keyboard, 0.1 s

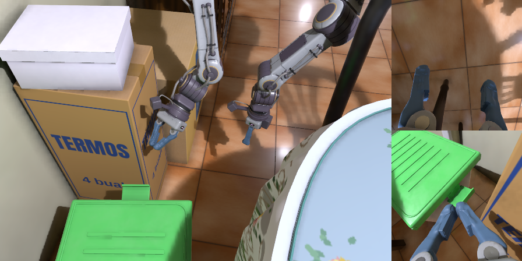R -111 689 531, -56 59 -58, -75 -6 66, 0. L 182 840 692, -7 100 -1, 54 5 84, 72. Camera 1144, -1 77 64, 100 1 0

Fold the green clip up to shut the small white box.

R> f9 L> f9
